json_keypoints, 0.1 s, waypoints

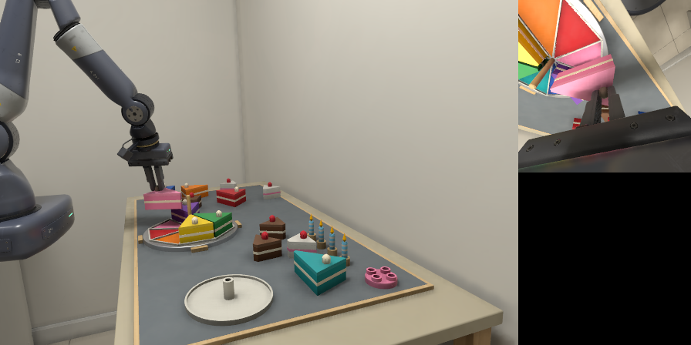R 389 159 136, 8 28 -96, -96 26 -1, 14. Base. Camera 540 -864 348, 13 97 -19, 99 -15 -5
{"arm": {"points": [379.8, 126.1, 251.2, 405.7, 154.7, 136.3, 373.2, 163.6, 136.1]}, "base": [0.0, 0.0, 0.000]}

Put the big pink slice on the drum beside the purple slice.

{"arm": {"points": [376.2, 124.0, 219.2, 400.2, 153.1, 104.3, 370.8, 160.9, 104.2]}, "base": [0.6, -0.5, 0.000]}
